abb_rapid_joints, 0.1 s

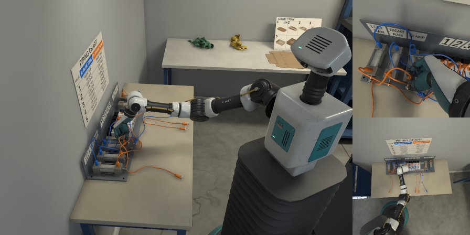R joints 34 43 63 48 -78 32, 527 -525 933, 1 53 -85, 74 -57 -35, 0, tips 5 40 122, 23 54 124, 7 45 62, -10 43 56, -22 42 51. Torso joints 399. Base. Camera 716 482 1864, -34 -71 -61, -91 42 2
MoveAbsJ [33.8,42.6,63.4,48.3,-77.5,31.9], vmax, fine, tool0;
g_MoveTo 0.0;
Set_thumb [5.5,40.4,121.6];
Set_index [23.2,54.2,124.2];
Set_middle [6.9,44.9,62.4];
Set_ring [-9.7,42.8,55.9];
Set_little [-21.8,41.7,50.8];
Set_torso [399.3];
Set_base [0.0,0.0,0.0];

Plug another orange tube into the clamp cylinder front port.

MoveAbsJ [33.7,42.2,62.2,48.1,-76.7,31.1], vmax, fine, tool0;
Set_thumb [17.5,58.2,114.9];
Set_index [19.5,36.0,115.0];
Set_middle [6.8,45.0,62.4];
Set_ring [-9.8,43.0,55.8];
Set_little [-21.5,41.7,50.7];
Set_base [0.0,-0.1,0.0];
